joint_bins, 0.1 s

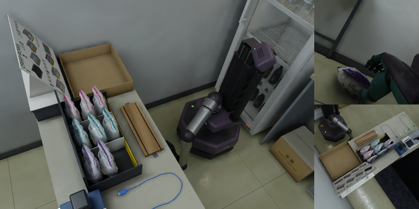R joints -27 110 10 62 100 -103 3, 444 -3 72, 27 -79 -56, -1 -58 81, 61, tips 15 9 124, 21 85 125, 4 85 125, -13 85 122, -28 87 109. Torso joints 140. Base. Camera 1046 840 1896, -32 -55 -77, -91 42 8

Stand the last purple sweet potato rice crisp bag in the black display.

130 129 126 127 126 130 127 158 128 128 128 128 128 128 128 128 128 128 128 128 128 128 128 128 128 128 128
